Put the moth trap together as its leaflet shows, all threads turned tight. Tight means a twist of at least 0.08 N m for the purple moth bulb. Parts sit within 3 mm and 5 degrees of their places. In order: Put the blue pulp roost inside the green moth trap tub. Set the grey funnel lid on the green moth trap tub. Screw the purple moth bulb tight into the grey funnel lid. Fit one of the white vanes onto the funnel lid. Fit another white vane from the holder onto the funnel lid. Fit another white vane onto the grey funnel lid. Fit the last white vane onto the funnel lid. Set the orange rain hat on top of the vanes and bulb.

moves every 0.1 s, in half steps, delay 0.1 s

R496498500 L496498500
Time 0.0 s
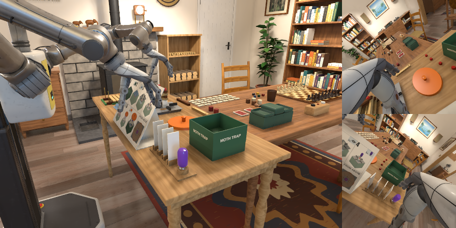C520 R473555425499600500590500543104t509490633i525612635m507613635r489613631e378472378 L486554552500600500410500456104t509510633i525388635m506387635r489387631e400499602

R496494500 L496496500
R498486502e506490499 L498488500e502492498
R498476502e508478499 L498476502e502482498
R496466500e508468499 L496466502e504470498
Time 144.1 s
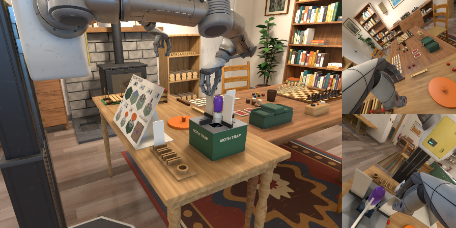C520 R542560485495600497412494453007t516536635i525557636m507560635r489544568e532488429 L489526565500600500424500435047t513481634i525418635m506418635r489456571e396459594

Ri500501500
Rm500501500
Ri500501500
Rt500499500m500501500
Ri500501500
Rm500501500
Ri500501500
Rm500501500
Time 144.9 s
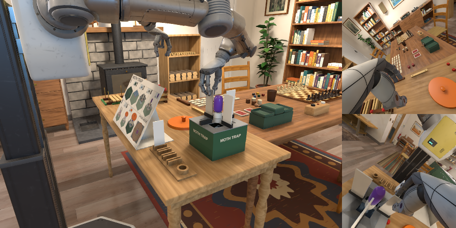C520 R542560485495600497412494453010t516534635i525559636m507562635r489544568e532488429 L489526565500600500424500435047t513481634i525418635m506418635r489456571e396459594

Rt500499500i500501500
R500496496m500501500
R500484496i500501500
R498470496m500501500
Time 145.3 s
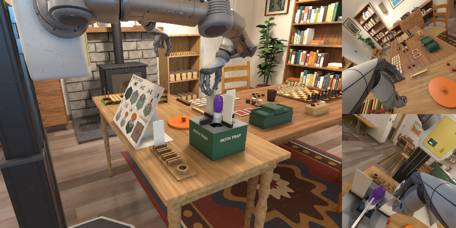C520 R542560485495600497412494453012t516533635i525560636m507563635r489544568e532488429 L489526565500600500424500435047t513481634i525418635m506418635r489456571e396459594

R498456496i500501500
R498450496t500499500m500501500
R498454496i500501500m500501500
R498470496
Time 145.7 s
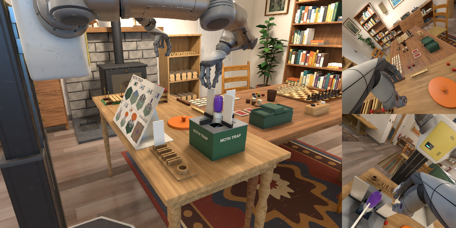C520 R542550485495600497412494453014t516533635i525561636m507564635r489544568e533482427 L489526565500600500424500435047t513481634i525418635m506418635r489456571e396459594

R498484496i500501500m500501500
Rm500502500
Ri500501500
hold
Ri500501500m500502501
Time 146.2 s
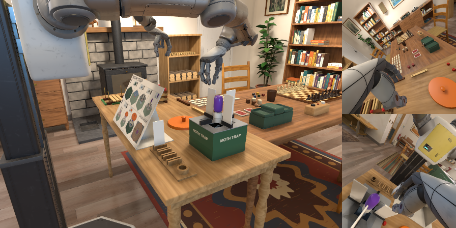C520 R542548485495600497412494453016t515533635i525563636m507567635r489544568e533481427 L489527565500600500424500435047t513481634i525418635m506418635r489456571e396459594

hold
R500500498502500498500t501503499i500503499m500499500r500499504
R506512501503500494500t500500499i500505499m500501500
R511524507505500490500t500500499
R506538505
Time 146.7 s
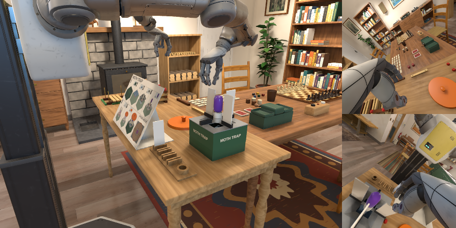C520 R544551486499600499412498453018t516533634i525567635m507568635r489543571e533482427 L489526565500600500424500435047t513481634i525418635m506418635r489456571e396459594

R502542502504500496500
R500542498
R498532496
R498516496
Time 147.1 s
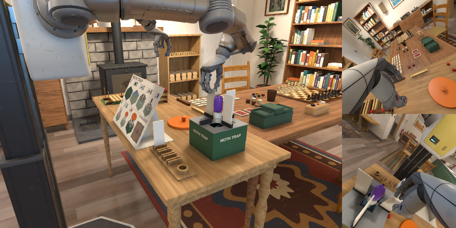C520 R544560487500600500412500453019t516533634i525568635m507568635r489543572e532486428 L489527565500600500424500435047t513481634i525418635m506418635r489456571e396459594

R498504496
hold
hold
R496498494t501503500i500498500m500496500e499498508
R491498493i501500500m500499499r500500499
